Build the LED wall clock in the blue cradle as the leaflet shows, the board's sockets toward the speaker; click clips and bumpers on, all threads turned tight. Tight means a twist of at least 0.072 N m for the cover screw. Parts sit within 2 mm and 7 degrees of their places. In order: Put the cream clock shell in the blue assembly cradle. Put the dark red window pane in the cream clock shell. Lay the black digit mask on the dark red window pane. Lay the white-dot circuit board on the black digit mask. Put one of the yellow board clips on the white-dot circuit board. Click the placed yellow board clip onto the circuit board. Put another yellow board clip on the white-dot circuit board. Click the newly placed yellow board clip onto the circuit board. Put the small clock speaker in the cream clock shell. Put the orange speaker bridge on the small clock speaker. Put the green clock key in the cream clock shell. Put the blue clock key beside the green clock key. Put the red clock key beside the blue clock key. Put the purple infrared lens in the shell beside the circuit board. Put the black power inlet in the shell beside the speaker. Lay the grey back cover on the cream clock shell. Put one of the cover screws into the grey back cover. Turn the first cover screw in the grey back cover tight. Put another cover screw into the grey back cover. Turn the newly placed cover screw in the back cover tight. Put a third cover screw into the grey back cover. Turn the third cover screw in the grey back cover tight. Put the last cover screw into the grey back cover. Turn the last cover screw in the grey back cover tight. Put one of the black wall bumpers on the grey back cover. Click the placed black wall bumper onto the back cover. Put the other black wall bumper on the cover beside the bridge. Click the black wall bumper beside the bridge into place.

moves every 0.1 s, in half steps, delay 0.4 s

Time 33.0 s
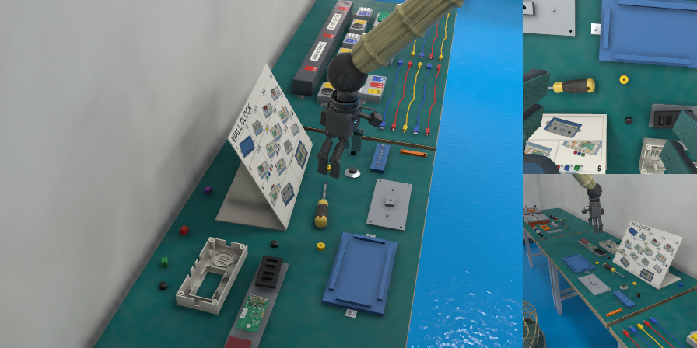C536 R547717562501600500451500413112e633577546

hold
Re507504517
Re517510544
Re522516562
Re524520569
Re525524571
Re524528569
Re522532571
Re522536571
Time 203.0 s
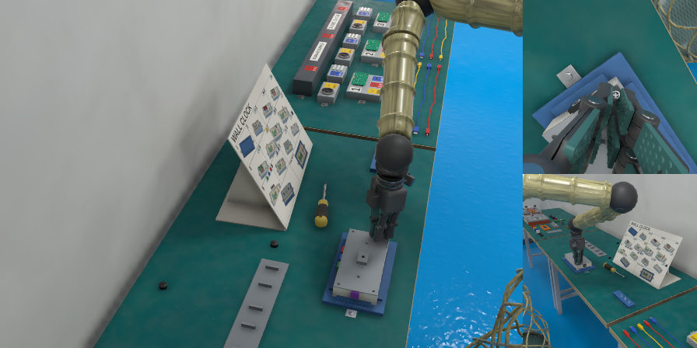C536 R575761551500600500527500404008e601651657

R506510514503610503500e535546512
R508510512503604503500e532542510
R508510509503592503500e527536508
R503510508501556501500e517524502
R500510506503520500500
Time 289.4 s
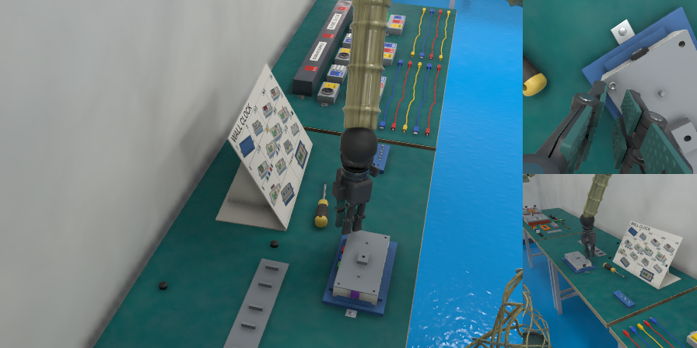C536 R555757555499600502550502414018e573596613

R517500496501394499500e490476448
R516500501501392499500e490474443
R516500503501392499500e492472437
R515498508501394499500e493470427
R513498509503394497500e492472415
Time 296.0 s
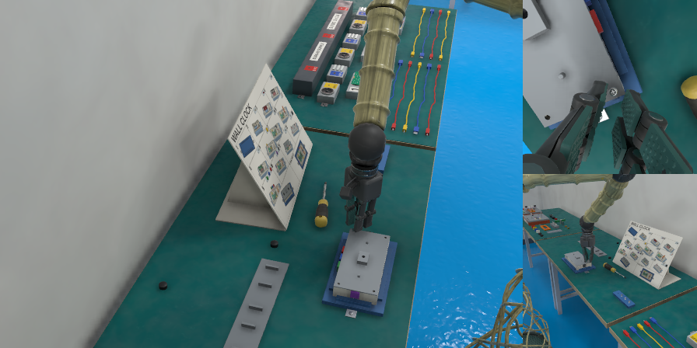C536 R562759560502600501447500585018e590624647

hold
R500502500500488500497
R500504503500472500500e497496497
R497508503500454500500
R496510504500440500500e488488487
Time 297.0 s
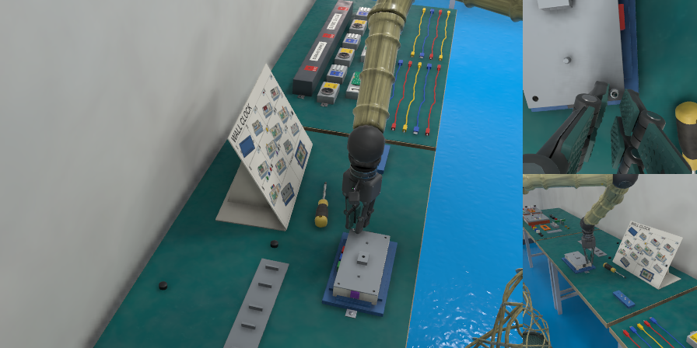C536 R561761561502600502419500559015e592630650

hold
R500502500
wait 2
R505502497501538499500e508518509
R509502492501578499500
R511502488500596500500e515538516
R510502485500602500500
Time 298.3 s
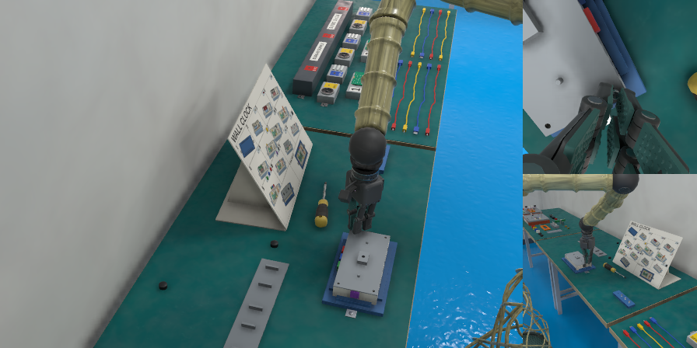C536 R563761559502600501462500593008e594635652

R492504485499604499500e513542506
R489504488500604500500e512540505
R488504489499602501500e513538506
R487504494499604501500e516540506
R486504495497606500500e516536506
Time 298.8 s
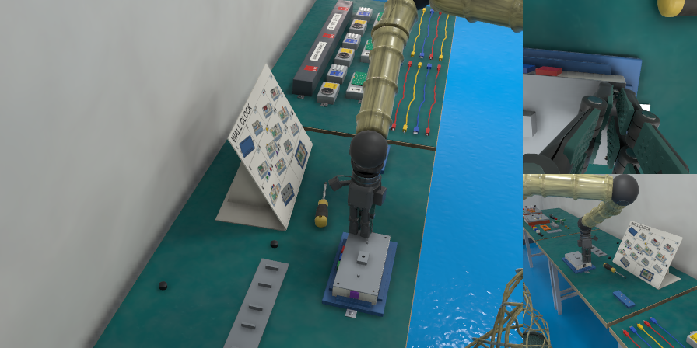C536 R563761555502600500547499588008e598646654

R484504499497608500500e517538505
R485504502500610500500e517540505
R486504506500610500500e519536506
R488504508499608501500e522534509
R489504512499608501500e525536509
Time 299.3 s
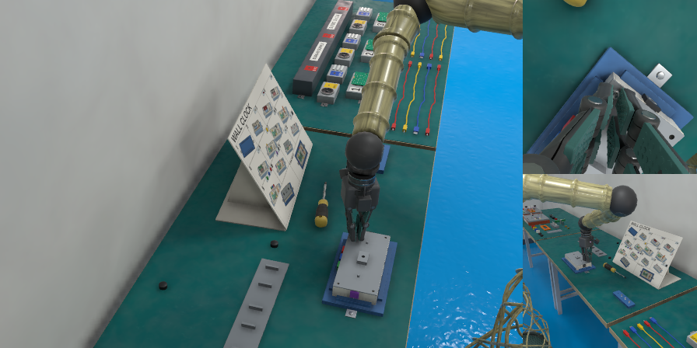C536 R559761553501600498600499500008e601655656

R492504515500610500500e525534509
R495504514501610501500e525534509
R499504516501608501500e526536507
R502504515501608501500e526534507
R505504515501608501500e527532508
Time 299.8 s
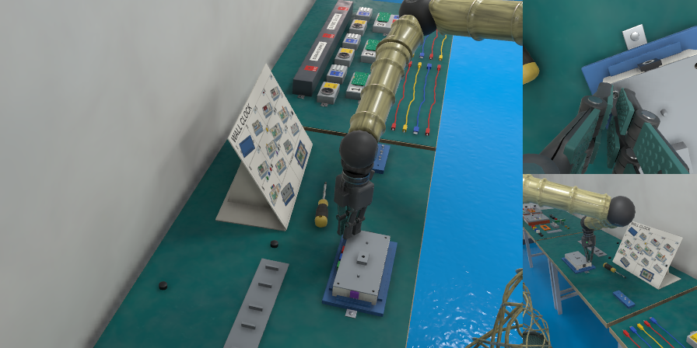C536 R555761555499600499551499414008e606665658

R508504515500608500500e529532507
R512504513500610500500e527530506
R515504510501608501500e526532504
R515504508503604500500e524536500
R516504506501602499500e524534500
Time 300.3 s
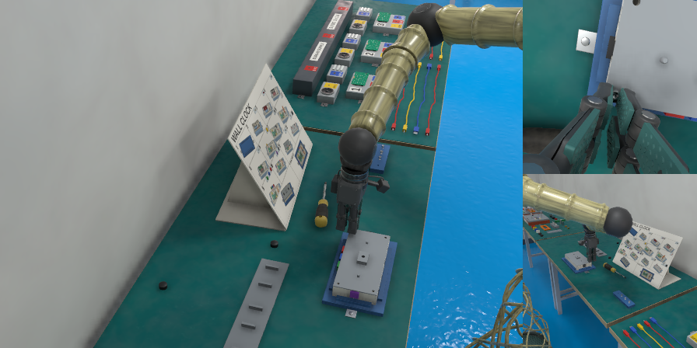C536 R555761559499600501462500407008e613673660

R517504505501598499500e524530500
R514504502501576499500e517524499
R509504502501538499500
hold
hold
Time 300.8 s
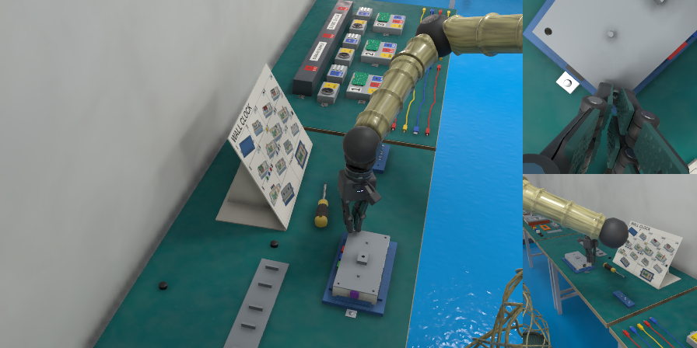C536 R558761561500600502400500492008e620682661

R503504503501500499510
R503504503501500499508
hold
hold
R500502497503494500500
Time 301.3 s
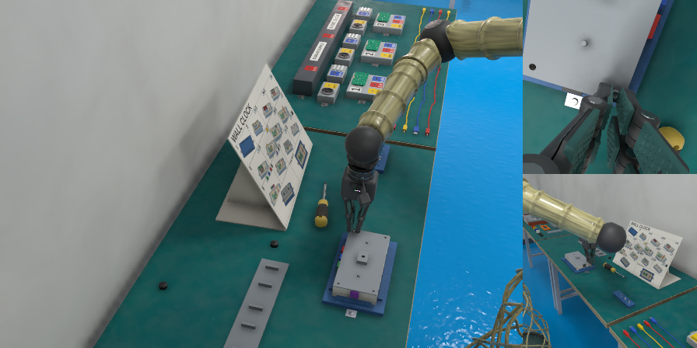C536 R560761561501600501404500527008e623685661

R494500498500464500500
R489498498500426500500e482478500
R484498497500404500500e477474498
R484498494500398500500e476470497
R485498492500396500500e474468496
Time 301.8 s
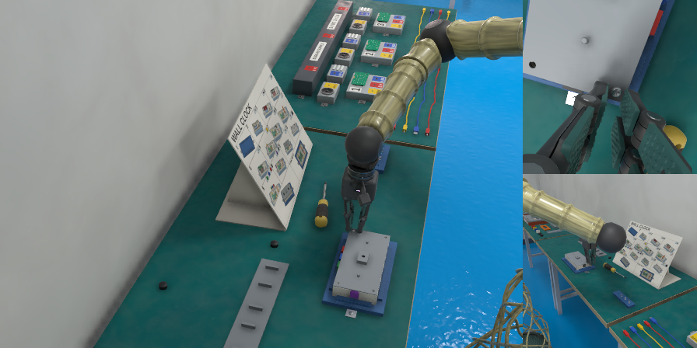C536 R560762562501600502404501527016e623685661

R487500491500396500500e474468496
R489500488500396500500e473470494
R491498486500396500500e473472492
R493498483500394500500e474470493
R498500485500392500500e474468493
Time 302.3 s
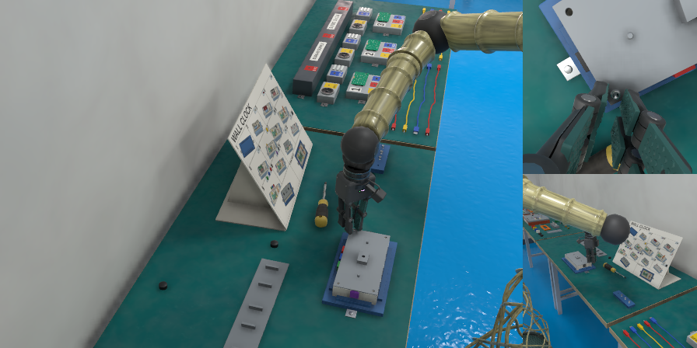C536 R556761560499600502417500445016e617677661

R502498483500392500500e475470491
R505498483500392500500e475468491
R506500484500390500500e477468493
R509500487500390500500e480470493
R512498489500390500500e481466494
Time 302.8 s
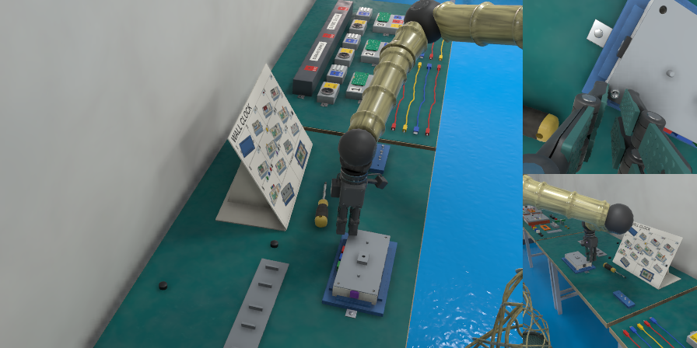C536 R554762557498600500501500400016e609669659

R514498491500390500500e483466495
R515500495500392500500e483468493
R515500498500394500500e484466494
R516498501501396499500e486466495
R514498502501396499500e485470492
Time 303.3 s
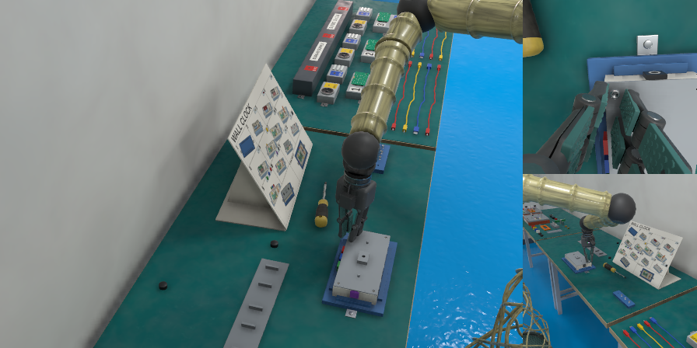C536 R556762554499600498581500441016e603660657

R513498506500396500500e490466496
R512500508499396499500e490464496
R509498511500396500500e488460495
R506500514500396500500e487462491
R504500514500396500500e488464492
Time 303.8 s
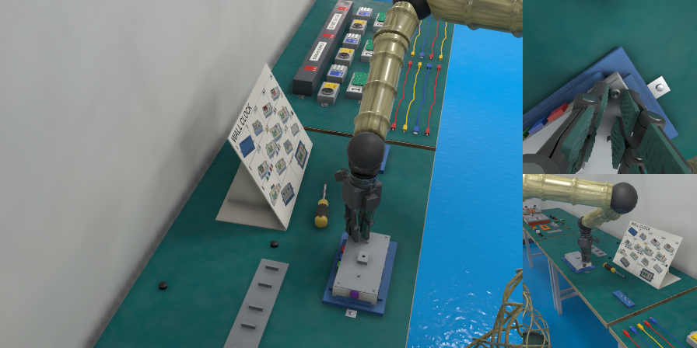C536 R561761553501600499589500546016e599651655

R501498514500396500500e490464494
R499498516500396500500e488464489
R495498514501396499500e484462485
R492500512501396499500
R489502509500400500500e482466481
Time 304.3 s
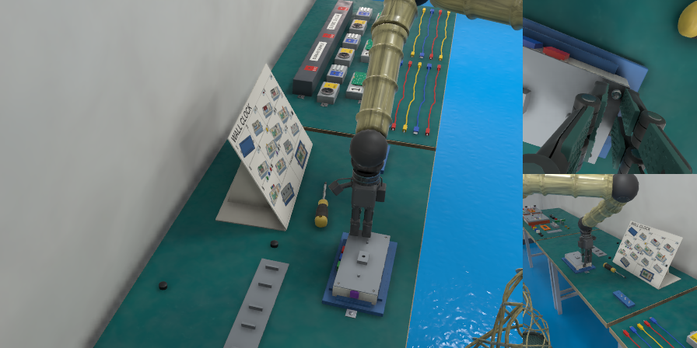C536 R563761556502600499511500599016e596641654

R489504506500412500484e486478485
R495502506500446500500
hold
hold
R503500500500508500500
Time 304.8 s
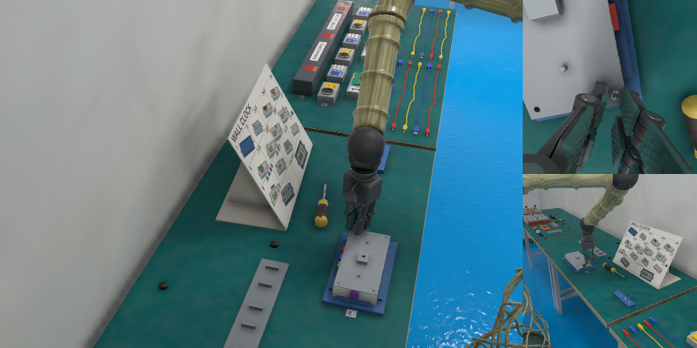C536 R562762560502600501424501565016e592631650

R505500497500540500500e508512509
R511500494500574500500e514526515
R511500491500594500500e517534517
R511500488501604499500
R508500485500606497500e515540513
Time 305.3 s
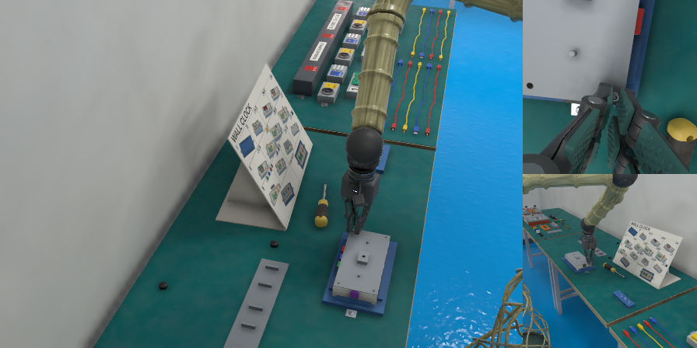C536 R561762561501600501412501547008e591629649

R505500483499606499500e519546517
R503500484499606499500e518546513
R500500482499604499500e513540509
R496500483500604500500e513538509
R493502483500606500500e512542505
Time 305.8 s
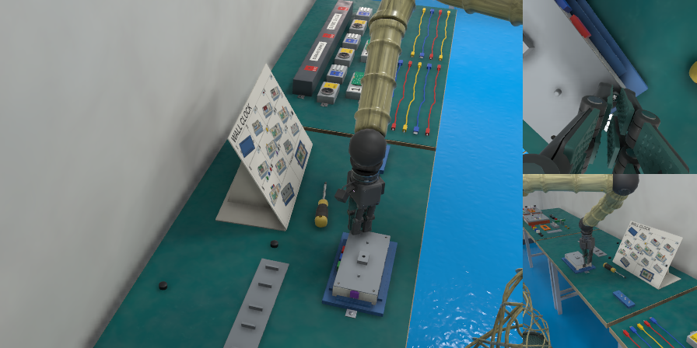C536 R563762558502600501467500594008e595637652

R492500488499606499500e513538506
R489500488497606500500e513534506
R488500492499606501500e514538505
R487500494500606500500e514538505
R484500497500606500500e516538506
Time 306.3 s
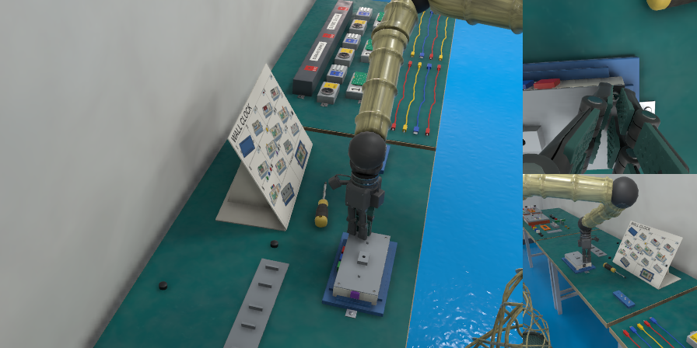C536 R562762555502600499560499580008e598648655

R484500499499608501500e519538506
R485500502499610501500e520536507
R486500506499612501500e522534509
R488500511499612501500e525536509
R489500512499610501500e526532510
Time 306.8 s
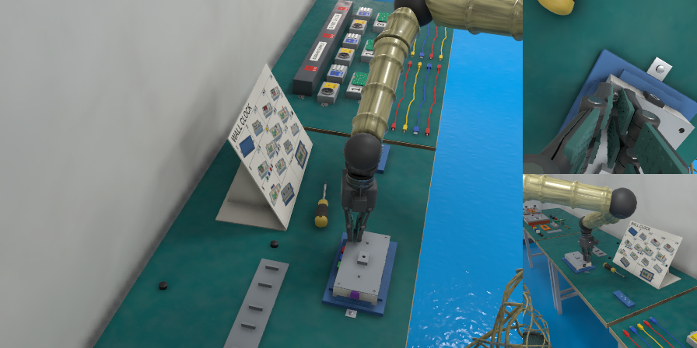C536 R558762553501600499599499484008e602658656

R494500513500610503500e526530510
R497500516500610503500e527534508
R499500516501610501500e529532512
R504500517501610501500e527530508
R507500517501608501500e527528508
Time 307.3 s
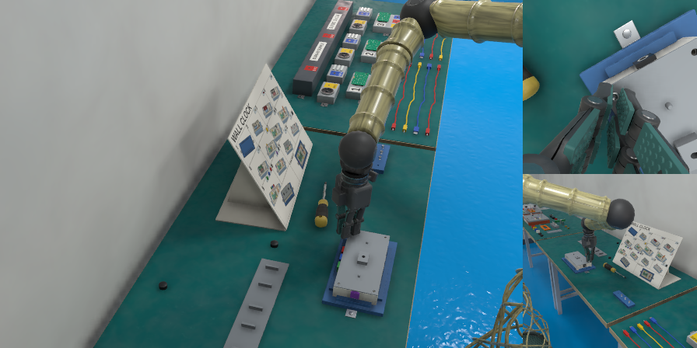C536 R555762555500600499536499407008e607667658

R511502515501606501500e529532507
R512502513500606500500e529530507
R515502510501604499500e524530503
R515502508501602499500e524532500
R517502505503598500500e523532499
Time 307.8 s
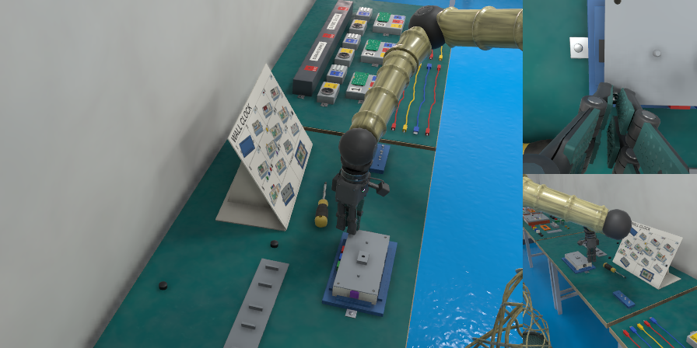C536 R556762559499600501439500421008e615675660

R516502503501584499500e518526498
R510502504501546499500e508512500
R504502504501514499500e501504499
hold
hold
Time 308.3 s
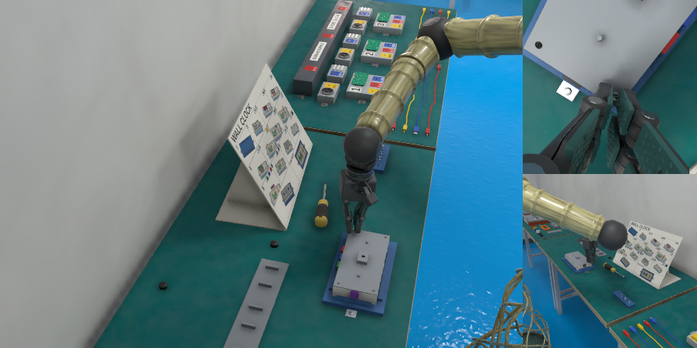C536 R559762561500600501400500506008e622684661

R503502505501498499510
R503502505501498499508
R503502503
hold
R497502497503486500500
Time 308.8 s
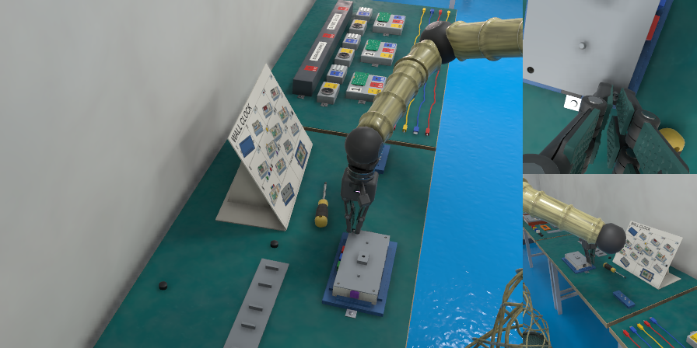C536 R560762561500600501404500527008e623686661

R493500496503452500500e484488497
R489500498501420499500e477478496
R486500498500402500500e476468500
R486500495500396500500e474466499
R485498492500396500500e474470496
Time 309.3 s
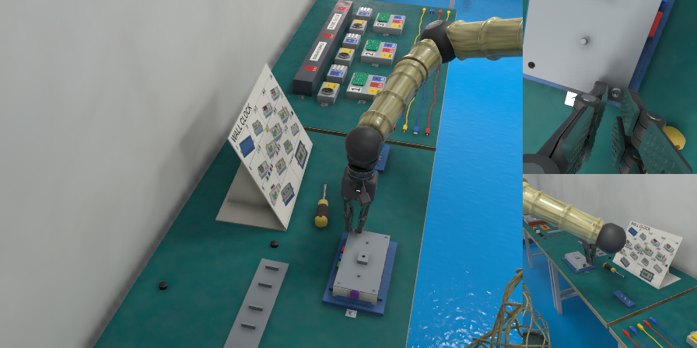C536 R560762561501600501403500524016e623685661

R487500488500396500500e473470494
R489500485500394500500e473468494
R492500485500392500500e471470490
R496498483500390500500e474470493
R501498484500390500500e475472491
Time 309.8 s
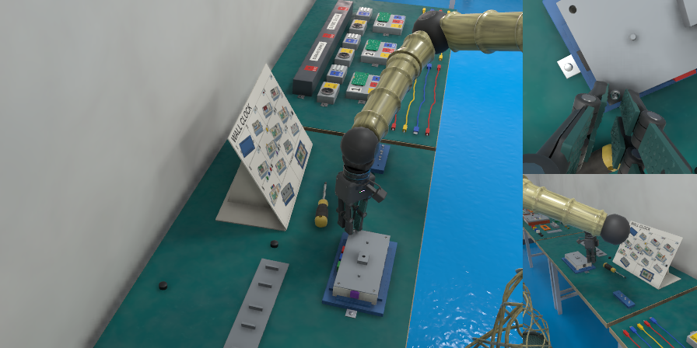C536 R556762560499600502420500440016e616677661

R502500483500390500500e475470491
R505498483500390500500e474466490
R508498485500390500500e477466493
R511500488500392500500e480468493
R514500491500392500500e481466494
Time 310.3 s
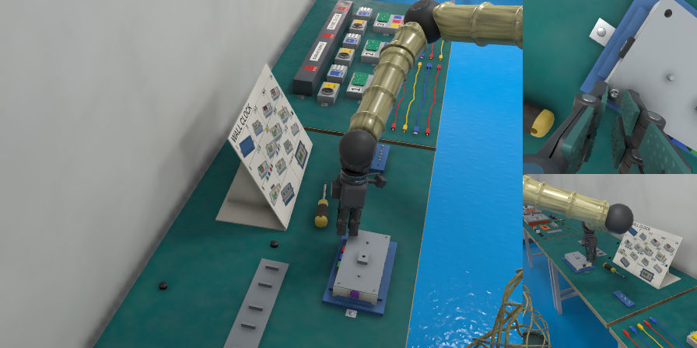C536 R555762556498600500509500400016e609669659

R515498492500390500500e481464494
R515500495500392500500e483468493
R514500499500396500500e487472494
R514498502501396499500e487468496
R514498505501396499500e487464496
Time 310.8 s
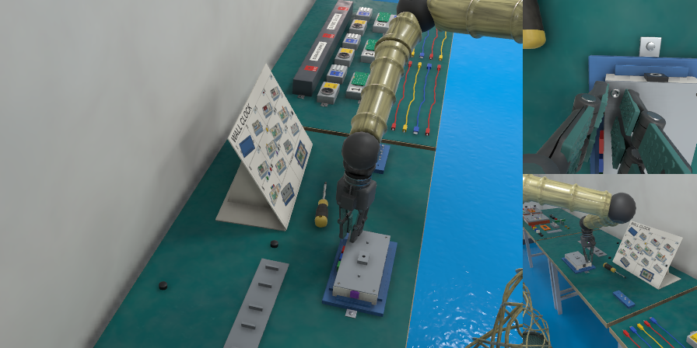C536 R557761553499600498590500456016e603660657

R513498506500396500500e487464494
R510500509500396500500e488462495
R508500512500396500500e490462496
R506498514500396500500e488462492
R504500514501396499500e487464491
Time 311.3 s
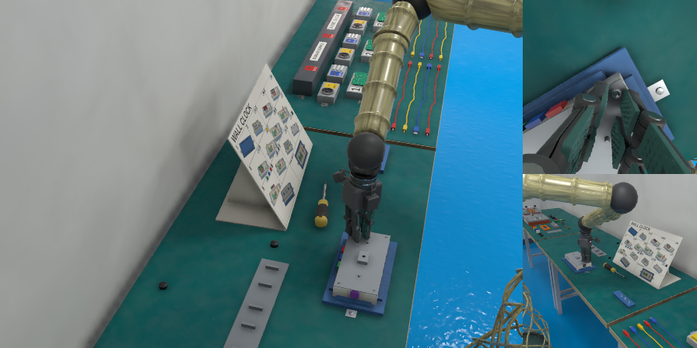C536 R561761553502600499585499552016e599651655

R499498516500396500500e487462488
R495500514500396500500e487460491
R494500513500396500500e487464488
R492498512501398499500
R491502510501402499500e482468481
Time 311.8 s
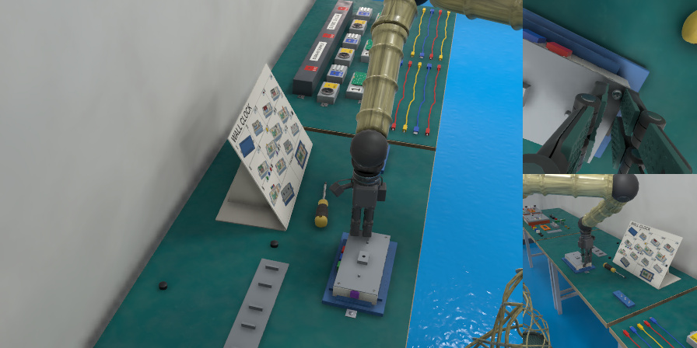C536 R563761557502600500504500600016e596641653

R490504505500422500484e489484488
R495502503500460500500
hold
hold
R504502498500520500500
